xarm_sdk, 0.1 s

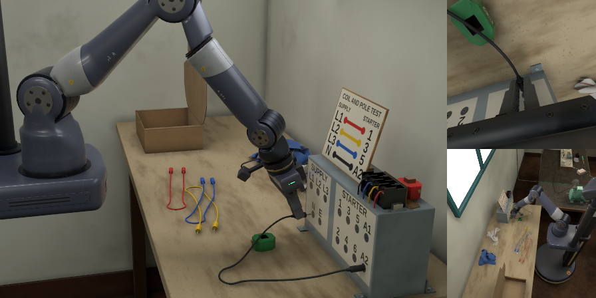R 596 -183 66, 38 1 -93, 2 100 2, 11. Base. Camera 93 -1364 643, 25 91 -32, 97 -26 1
arm.set_servo_cartesian([596.2, -183.3, 65.8, 179.1, 22.0, 178.8])
arm.set_gripper_position(83)
base.move(0.0, 0.0, 0.0)

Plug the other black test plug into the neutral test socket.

arm.set_servo_cartesian([601.1, -183.4, 65.5, 179.0, 22.0, 178.8])
arm.set_gripper_position(0)
